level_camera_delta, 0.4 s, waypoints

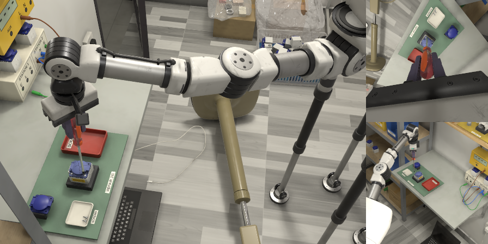R -248 793 592, -9 100 -1, -75 -7 -65, 22. Base. Camera 1066, 0 79 61, 100 0 0

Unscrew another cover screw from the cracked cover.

R497506507498528500478 B500500500
